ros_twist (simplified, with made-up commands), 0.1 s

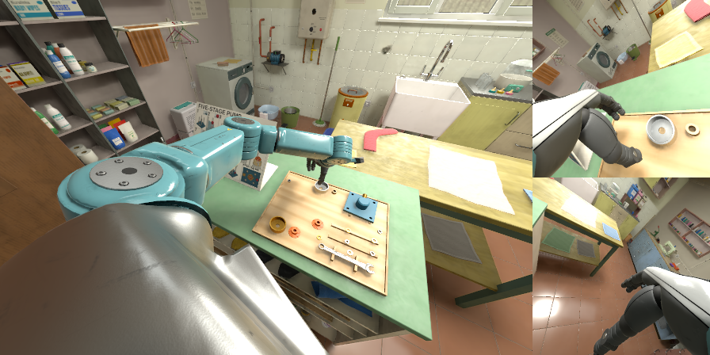R 371 -450 1143, 0 0 -100, 97 -24 0, 96, tips 15 -12 123, 21 106 124, 4 106 125. L 562 359 961, -1 0 -100, -40 -91 0, 67, tips 15 -6 124, 24 -88 125, 7 -87 125. Base. Head 53 45. Camera 89 65 1459, 43 57 -70, 80 -60 0

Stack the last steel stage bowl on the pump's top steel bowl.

right_twist: {linear: {x: 0.000, y: 0.000, z: 0.000}, angular: {x: 0.00, y: 0.00, z: 0.00}}
right_gripper: {position: 0.096}
right_thumb: {thumb_x: 0.000, thumb_y: 0.000, thumb_z: 0.000}
right_index: {index_x: 0.000, index_y: 0.000, index_z: 0.000}
right_middle: {middle_x: 0.000, middle_y: 0.000, middle_z: 0.000}
left_twist: {linear: {x: 0.100, y: -0.060, z: -0.095}, angular: {x: 0.01, y: 0.04, z: -0.15}}
left_gripper: {position: 0.067}
left_thumb: {thumb_x: 0.000, thumb_y: 0.000, thumb_z: 0.000}
left_index: {index_x: 0.000, index_y: 0.000, index_z: 0.000}
left_middle: {middle_x: 0.000, middle_y: 0.000, middle_z: 0.000}
cmd_vel: {linear: {x: 0.000, y: 0.000}, angular: {z: 0.00}}
head: {pan: 0.00, tilt: 0.00}
